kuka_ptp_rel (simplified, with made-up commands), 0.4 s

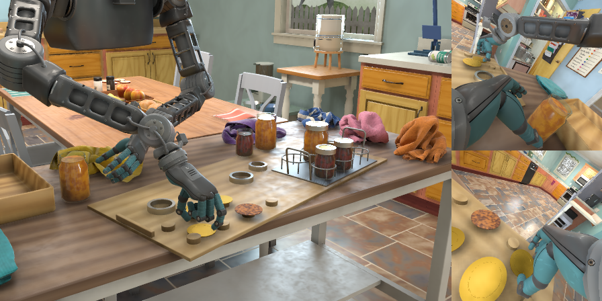R joints 57 40 -80 67 47 -37 39, 669 -272 28, 0 1 -100, 100 9 0, 39, tips 15 10 115, 15 84 116, 6 43 75, -10 40 66. L joints 19 9 -70 89 39 -19 53, 316 -261 79, -37 -81 -45, -91 42 -2, 96, tips 15 9 124, 21 -102 125, 4 -102 125, -13 -103 121. Torso joints 466. Base. Camera 1327 -977 496, -61 73 -30, 77 64 1

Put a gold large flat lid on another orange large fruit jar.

R: PTP_REL {A1 -0.98, A2 -1.31, A3 -0.03, A4 -2.36, A5 -0.32, A6 1.54, A7 -0.36}
R: GRIP(38.6)
L: PTP_REL {A1 -0.06, A2 0.06, A3 0.01, A4 0.08, A5 -0.04, A6 -0.02, A7 0.01}
L: GRIP(95.4)
